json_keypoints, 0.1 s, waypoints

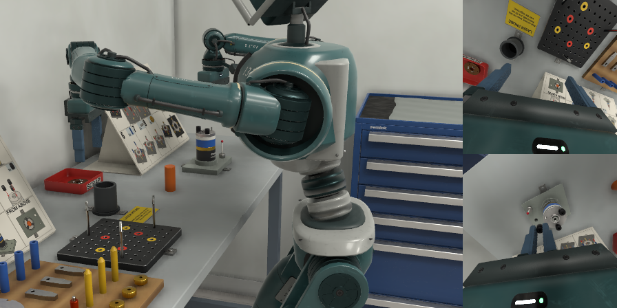R 267 -485 174, 0 -1 -100, 40 92 -1, 13. L 483 21 187, 0 0 -100, 0 100 0, 110. Base. Camera 28 1324 570, 10 -95 -28, -99 -10 1
{"right": {"points": [267.3, -482.9, 294.3, 260.8, -499.7, 174.5, 273.7, -469.7, 174.1]}, "left": {"points": [483.0, 21.3, 307.3, 482.9, 86.3, 187.4, 483.2, -43.7, 187.3]}, "base": [0.0, 0.0, 0.000]}

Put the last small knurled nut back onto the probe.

{"right": {"points": [271.4, -471.7, 270.9, 271.6, -482.2, 150.9, 272.0, -462.2, 150.8]}, "left": {"points": [483.0, 21.2, 307.6, 482.9, 86.2, 187.6, 483.1, -43.8, 187.6]}, "base": [0.8, 0.5, 0.000]}
